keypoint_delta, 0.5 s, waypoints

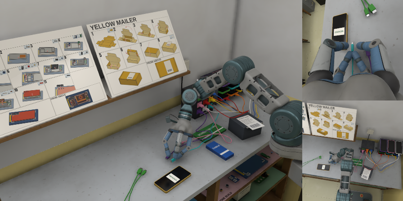R 94 816 1025, -26 76 -60, 4 63 77, 18, tips 0 -28 157, 28 0 157, 0 9 155, -10 0 157. Base. Camera 854, -1 47 88, 100 1 0

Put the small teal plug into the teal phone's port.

R607355500402507604413483582t500500500i501500500m500489494r510500495 B500500500
